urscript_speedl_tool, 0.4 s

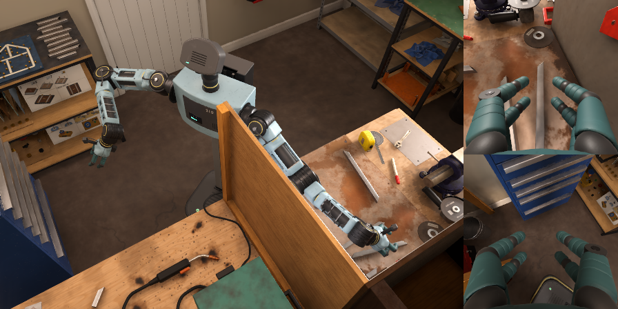R -628 1358 943, -57 82 -5, -9 0 100, 46, tips 19 -31 131, 19 31 131, -19 31 131, -19 -31 131. L 569 1357 551, 68 71 18, 24 1 -97, 34, tips 19 25 131, 19 -25 131, -19 -25 131, -19 25 131. Base. Camera 1454, -1 82 58, 100 2 0

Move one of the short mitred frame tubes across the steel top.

speedl(in_tool([0.000, 0.000, 0.000, 0.00, 0.00, 0.00]), a=5) # right
rq_move(152) # right
set_thumb([0.000, 0.000, 0.000]) # right
set_index([0.000, 0.000, 0.000]) # right
set_middle([0.000, 0.000, 0.000]) # right
set_ring([0.000, 0.000, 0.000]) # right
speedl(in_tool([-0.045, 0.000, 0.052, 0.00, 0.00, 0.00]), a=5) # left
rq_move(177) # left
set_thumb([0.000, 0.000, 0.000]) # left
set_index([0.000, 0.000, 0.000]) # left
set_middle([0.000, 0.000, 0.000]) # left
set_ring([0.000, 0.000, 0.000]) # left
set_base([0.000, 0.000, 0.000])
